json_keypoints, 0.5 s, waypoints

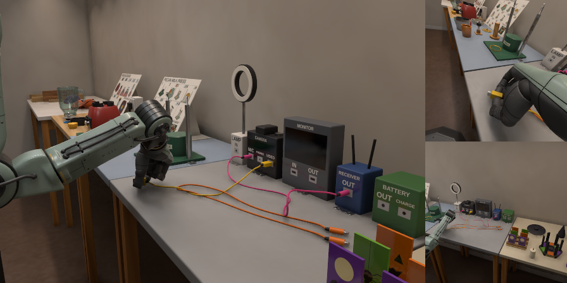R 216 326 8, -35 2 -94, 8 100 -1, 0, tips 21 42 128, 24 67 131, 8 55 74, -14 52 66. Base. Camera 581 -569 346, -17 96 -22, 98 18 -2
{"arm": {"points": [257.4, 324.3, 120.8, 215.1, 316.2, 8.3, 216.6, 336.3, 8.1], "thumb": [20.9, 41.6, 128.0], "index": [24.4, 67.2, 131.3], "middle": [8.2, 54.5, 73.6], "ring": [-13.7, 51.9, 66.1]}, "base": [0.0, 0.0, 0.000]}

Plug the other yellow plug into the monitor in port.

{"arm": {"points": [273.4, 358.3, 120.2, 234.2, 374.5, 7.5, 246.2, 390.6, 7.4], "thumb": [27.1, 67.6, 112.9], "index": [30.7, 42.2, 112.3], "middle": [8.2, 53.8, 75.0], "ring": [-13.7, 52.0, 67.0]}, "base": [-0.1, 0.0, 0.000]}
